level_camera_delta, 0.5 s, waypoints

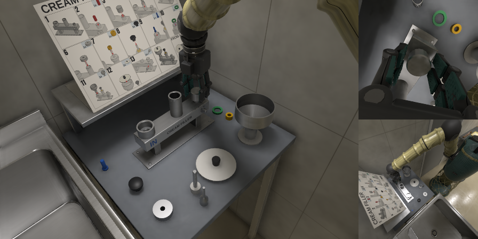R 19 528 682, 1 100 0, 82 -1 -57, 49. Camera 666, -5 69 72, 100 7 0

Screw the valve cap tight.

R500499500499372501499
